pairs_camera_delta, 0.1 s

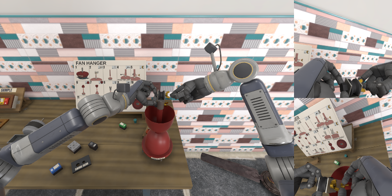R 88 0 502, -87 49 7, 2 -11 99, 2, tips 17 34 106, 18 59 108, 7 45 63, -10 43 56, -22 42 51. L 39 -6 509, 84 30 45, -1 83 -55, 5, tips 18 -32 106, 18 -60 108, 6 -45 62, -10 -43 56, -22 -42 51. Base. Head 0 36. Camera 1380, 0 -81 -59

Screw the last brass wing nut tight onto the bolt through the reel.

R: position x=+5 y=-1 z=+3 rotation rx=+26.9 ry=-0.9 rz=-0.6 grip=+4 thumb thumb_x=+0 thumb_y=-2 thumb_z=+1 index index_x=+0 index_y=+3 index_z=+0 middle middle_x=+0 middle_y=-2 middle_z=+6 ring ring_x=+0 ring_y=-1 ring_z=+4 little little_x=+0 little_y=-1 little_z=+4 | L: position x=+0 y=+4 z=-2 rotation rx=-23.3 ry=-0.1 rz=+0.2 grip=-5 thumb thumb_x=+1 thumb_y=-15 thumb_z=-8 index index_x=+3 index_y=+15 index_z=-9 middle middle_x=+0 middle_y=+0 middle_z=+0 ring ring_x=+0 ring_y=+1 ring_z=+0 little little_x=+0 little_y=+0 little_z=+0 | base forward=+0 left=+0 turn_left=+0.0
